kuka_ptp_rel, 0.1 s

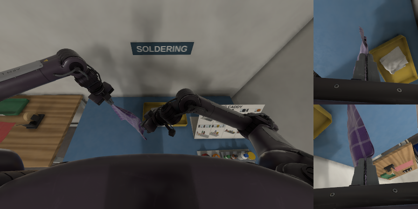R joints 45 33 -65 125 -66 -31 99, 332 74 332, 12 60 -79, -86 47 22, 2. L joints 93 63 -99 109 -77 -1 13, 462 271 336, 8 -9 -99, 83 -54 11, 2. Torso joints 947. Base. Head 0 57. Camera 125 3 844, 54 0 -84, 0 -100 0

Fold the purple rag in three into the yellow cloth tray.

R: GRIP(2.3)
L: PTP_REL {A1 0.00, A2 -0.04, A3 -0.01, A4 -0.05, A5 0.00, A6 0.01, A7 -0.01}
L: GRIP(3.1)
